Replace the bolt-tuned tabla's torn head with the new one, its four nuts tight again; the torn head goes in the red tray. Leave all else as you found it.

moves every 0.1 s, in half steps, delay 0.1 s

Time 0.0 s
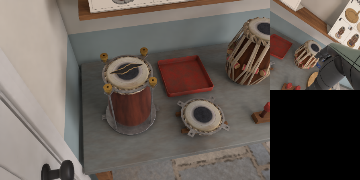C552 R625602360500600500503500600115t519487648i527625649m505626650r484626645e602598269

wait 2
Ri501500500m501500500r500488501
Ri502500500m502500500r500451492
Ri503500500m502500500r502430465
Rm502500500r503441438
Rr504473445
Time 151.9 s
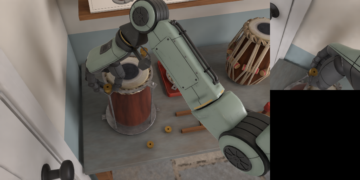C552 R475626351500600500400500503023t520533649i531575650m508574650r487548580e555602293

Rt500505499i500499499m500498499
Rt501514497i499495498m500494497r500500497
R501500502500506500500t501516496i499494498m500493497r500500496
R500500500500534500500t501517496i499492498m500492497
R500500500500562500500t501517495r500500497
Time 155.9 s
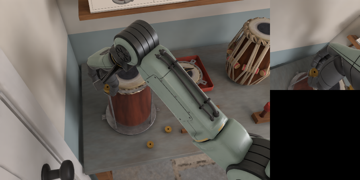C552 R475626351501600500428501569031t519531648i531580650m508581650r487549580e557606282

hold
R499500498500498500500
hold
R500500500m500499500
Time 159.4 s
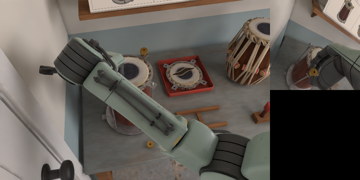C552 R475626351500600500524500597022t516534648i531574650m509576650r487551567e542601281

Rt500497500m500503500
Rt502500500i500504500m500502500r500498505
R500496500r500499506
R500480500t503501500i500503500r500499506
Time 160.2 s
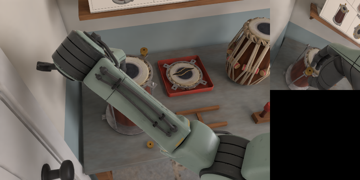C552 R477620347500600501522499598030t519531648i531581650m509581649r487549578e542601281

R551528421497480499500
R554562440497478499500
R551588464500478500500
R547602482500476500500
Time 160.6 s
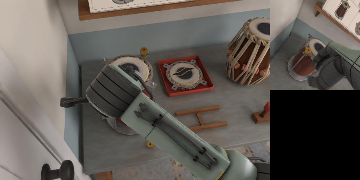C552 R489629333500600500507500600030t519532648i530581650m509581649r487549580e558608270

R541606492500476500500
R539608498498480501500
R538606500498482501500
R538606500500480500500
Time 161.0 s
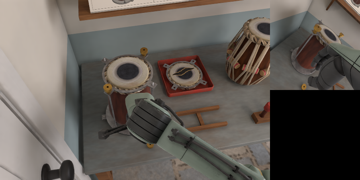C552 R498652331501600499490501599030t519532648i530581650m509581649r487549580e577612262

R538606500501480502500
R537602501501482502500
R535592502501484502500
R528574501503488501500
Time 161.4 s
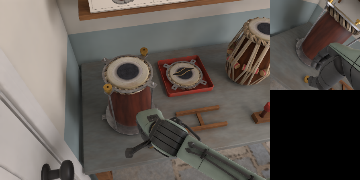C552 R506675331501600499475501597030t519532648i530581650m509581649r487549580e587612255

R519552501503492501500
R510526502501496502500
hold
R500500500
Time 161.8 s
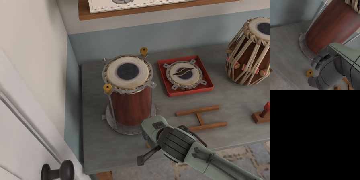C552 R509684331500600500470500595030t519532648i530581650m509581649r487549580e590611253

hold
R499502503
R497510508
R497520511
R498524505
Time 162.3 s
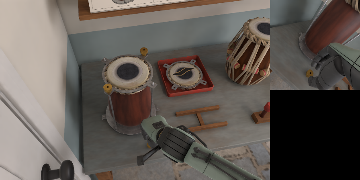C552 R509685332500600500470500595030t519532648i530581650m509581649r487549580e589611253

R498524501
R500522500
R500516500
R500508500
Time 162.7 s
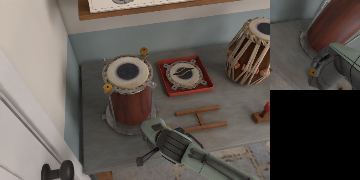C552 R509691333500600500470500595030t519532648i530581650m509581649r487549580e588611254

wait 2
Rt500499500
Rt500502500i500497500m499496500
Rt500503500i500496500
Rm500496500
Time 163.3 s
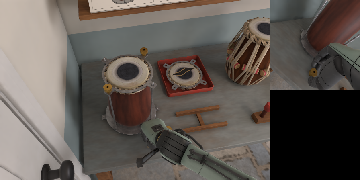C552 R509692333500600500470500595030t519531648i530580650m508580650r487549580e588611254

Rt500503500i500496500m500496500
Ri500496500m500496500
Rt500503500i500496500m500496500
Rt500498500i500496500m500501500
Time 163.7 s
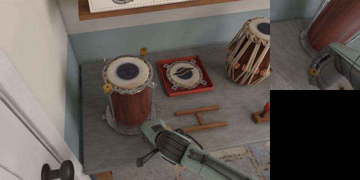C552 R509692333500600500470500595022t519534648i530575650m508575650r487549580e588611254

Rt500504499i500499499m500498499
Rt501511497i499496498m500495497r500500497
Rt502516496i499495498m500493497r500500496
R500494500t501512497i499495499m500495498
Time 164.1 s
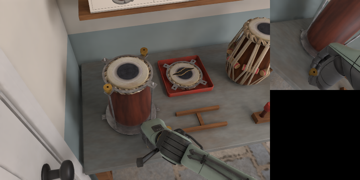C552 R509692333500600500470500595020t519535648i531574649m508574649r487549579e588611254

R500486500r500500497
R500474500m499494498r500500497
R500464500i499494498r500500497
R500450500500494500500t500512497i499493498m500493498r500501497
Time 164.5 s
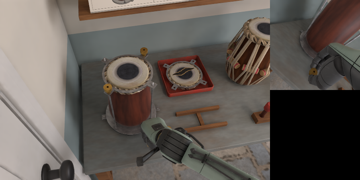C552 R509689333500600500470500595019t520536648i530574650m508574649r487549574e588611254

R500434500500488500500t500513497r500501497
R500416500500478500500r500501497
R500400500499466498500t501516496i499493498m499492497r500501497
R498390501499460498500t501517495i499492497
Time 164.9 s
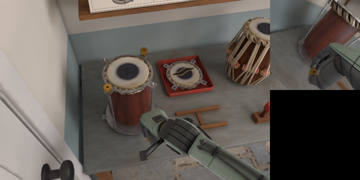C552 R509674333500600500461500592018t520536648i530573650m508573650r487550571e591611251

R498384501500458500500m499491496r500501498
R499380503498454501500r500501498
R497378506497452499500
R489382517499452498500
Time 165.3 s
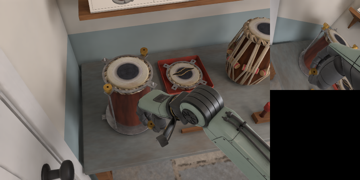C552 R509648333500600500433500575017t520537648i531573649m508573649r487551568e589611251

R479394529499450498500
R469410543497448499500
R458434558497450499500
R454452567497454499500
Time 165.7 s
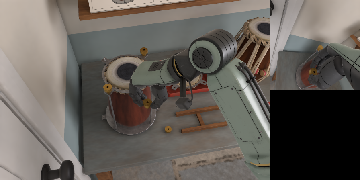C552 R504625338500600501410500544017t520537648i531573649m508573649r487551567e576611268

R448466574497458499500
R442482580498460501500
R442492580500462500500
R447496575501466502500
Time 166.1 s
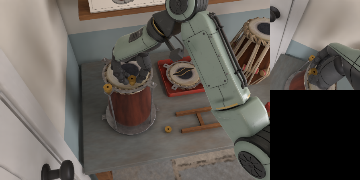C552 R493618354501600500401501511017t520537648i531573649m508573649r487551567e562604293

R451498571501470502500
R454498567501472502500
R458498558501474502500
R461500552501478502500
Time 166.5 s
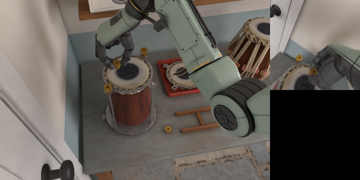C552 R481617370501600499401501486017t520537648i531573649m508573649r487551567e551592311

R463500551501480502500
R466502547503480501500
R469502543503480501500
R475508534501484502500
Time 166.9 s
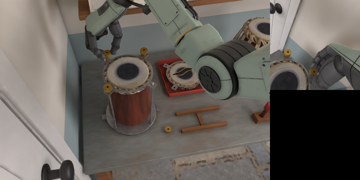C552 R473617381501600499405501469017t520537648i531573649m508573649r487551567e543578324

R485518519
R497522506
hold
R502502499
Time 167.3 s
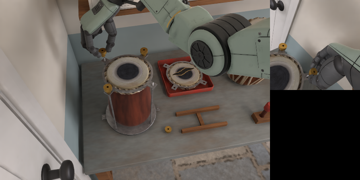C552 R469621386500600499408500462017t520537648i531573649m508573649r487551567e540570329

hold
hold
R499504503
R501510502
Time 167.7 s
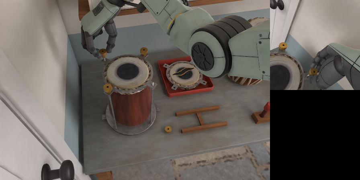C552 R469621386500600500407500462017t520537648i531573649m508573649r487551567e540571329

R502510499
R502510499
R500510500
R500510500
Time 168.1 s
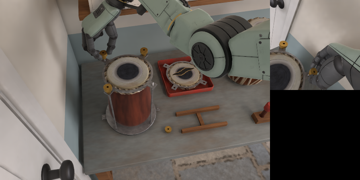C552 R470623386500600500407500462017t520537648i531573649m508573649r487551567e540571329

R500510500
R500508500502504499500
R500502500502524499500
R500504500500546500500
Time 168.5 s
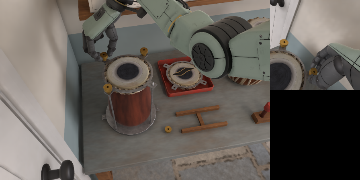C552 R470625386500600500407500463017t520537648i531573649m508573649r487551567e540571329

R498504501500558500500
R500502500500564500500t500517495m500492497
R500504500501570502500
R500504500500572500500
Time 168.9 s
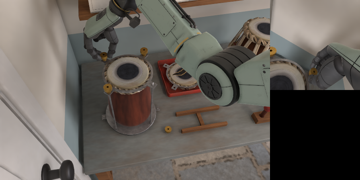C552 R470625386501600500400501504017t520537648i531573649m508573649r487551567e545583319

R500502500500572500500
R498504501502570499500
R498504501502546499500
R500502500503518501500
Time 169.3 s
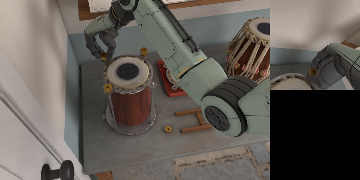C552 R470625386500600499417500555018t519536648i531573649m508573649r487551567e546592307

hold
hold
Rt501511497i499496499m500495498
Rt500502500i500499500m500499500
